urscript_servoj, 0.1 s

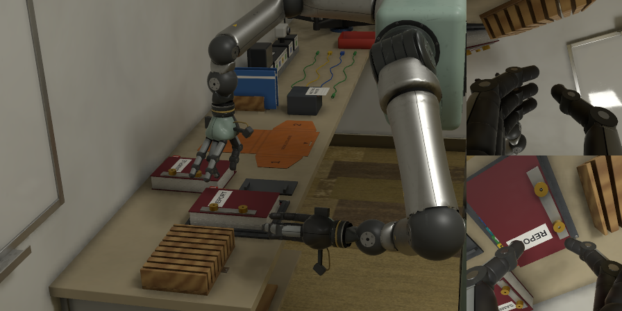R joints 95 18 -108 91 -70 4 95, 542 -51 165, 3 5 -100, 38 92 6, 48, tips 0 -34 145, 23 99 132, 0 32 146, -23 102 130. L joints -22 52 -65 122 66 8 -92, 357 200 138, 98 -18 -7, 19 91 37, 15, tips 0 18 144, 23 -15 146, 0 -15 146, -23 -15 146. Torso joints 799. Base. Camera -30 1720 956, 27 -89 -38, -96 -27 -6
servoj([1.6557, 0.3089, -1.8828, 1.5802, -1.2225, 0.0660, 1.6646]) # right
rq_move(157) # right
set_thumb([0.000, -0.034, 0.145]) # right
set_index([0.023, 0.099, 0.132]) # right
set_middle([0.000, 0.032, 0.146]) # right
set_ring([-0.023, 0.102, 0.130]) # right
servoj([-0.3920, 0.9017, -1.1383, 2.1253, 1.1471, 0.1467, -1.5992]) # left
rq_move(225) # left
set_thumb([0.000, 0.018, 0.144]) # left
set_index([0.023, -0.015, 0.146]) # left
set_middle([0.000, -0.015, 0.146]) # left
set_ring([-0.023, -0.015, 0.146]) # left
set_torso([0.799])
set_base([0.000, 0.000, 0.0000])

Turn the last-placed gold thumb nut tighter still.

servoj([1.7292, 0.3647, -1.8918, 1.6983, -1.2322, 0.1046, 1.7230]) # right
rq_move(154) # right
set_index([0.023, 0.103, 0.129]) # right
set_middle([0.000, 0.033, 0.146]) # right
set_ring([-0.023, 0.102, 0.129]) # right
servoj([-0.3907, 0.9010, -1.1376, 2.1227, 1.1459, 0.1449, -1.5976]) # left
set_index([0.023, -0.016, 0.146]) # left
set_ring([-0.023, -0.016, 0.146]) # left
set_base([0.000, 0.000, 0.0003])
